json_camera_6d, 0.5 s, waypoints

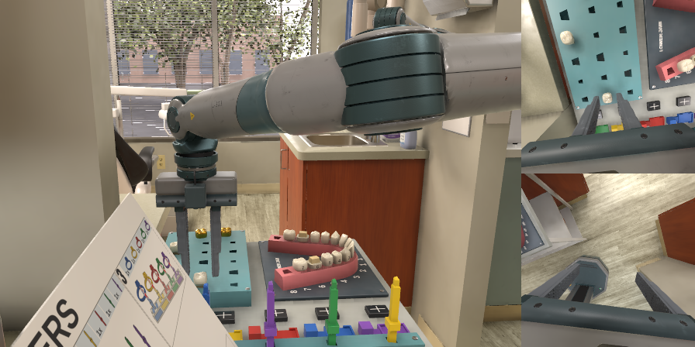R 345 -157 1239, 0 97 24, 44 -22 87, 128. L -103 163 755, 0 97 24, 100 -2 5, 39. Base. Camera 374, 0 -97 -24
{"right": {"position": [0.345, -0.157, 1.239], "rotation": [-0.900, -0.103, 0.424, 0.436, -0.218, 0.873], "gripper": 0.128}, "left": {"position": [-0.103, 0.163, 0.755], "rotation": [-0.049, -0.244, 0.969, 0.999, -0.016, 0.047], "gripper": 0.039}, "base": [0.000, 0.000, 0.000]}

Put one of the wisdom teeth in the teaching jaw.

{"right": {"position": [0.345, -0.158, 1.239], "rotation": [-0.900, -0.104, 0.424, 0.436, -0.217, 0.873], "gripper": 0.128}, "left": {"position": [-0.105, 0.177, 0.759], "rotation": [-0.075, -0.244, 0.967, 0.997, -0.024, 0.072], "gripper": 0.039}, "base": [0.000, 0.000, 0.000]}
